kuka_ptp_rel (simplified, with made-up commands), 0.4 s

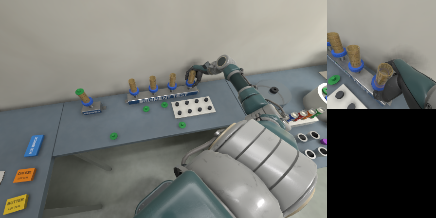R joints -5 52 19 70 85 -57 -18, 464 -530 96, 10 41 -91, 98 -22 1, 49, tips 15 11 125, 24 75 125, 7 76 126, -10 40 66, -21 39 59. Torso joints 762. Base. Head -38 58. Camera 106 -50 709, 42 -33 -85, -62 -78 0

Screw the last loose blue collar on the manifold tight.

PTP_REL {A1 -7.57, A2 -7.82, A3 6.67, A4 16.12, A5 -30.64, A6 6.74, A7 41.13}
GRIP(31.8)
SET_thumb({thumb_x 0.9, thumb_y 16.9, thumb_z -2.0})
SET_index({index_x -1.1, index_y -4.4, index_z -0.9})
SET_middle({middle_x 0.2, middle_y -6.5, middle_z -1.7})
SET_ring({ring_x 0.0, ring_y -0.3, ring_z -2.5})
SET_little({little_x 0.2, little_y 0.1, little_z -2.7})
